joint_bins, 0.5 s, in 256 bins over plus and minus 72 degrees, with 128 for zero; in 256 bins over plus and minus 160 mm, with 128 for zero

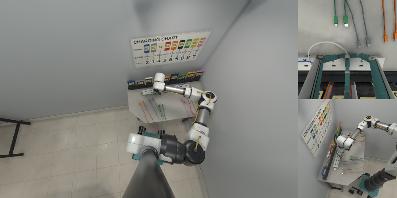R joints 75 24 -93 109 71 -85 6, 510 23 47, 4 1 -100, 17 98 2, 14, tips 0 -14 199, 12 7 199, -10 6 198. Torso joints 431. Base. Camera 39 7 1080, 35 7 -93, 20 -98 0

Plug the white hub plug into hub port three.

124 135 124 143 101 134 140 1 128 128 128 127 128 128 129 127 128 128 128 128 128
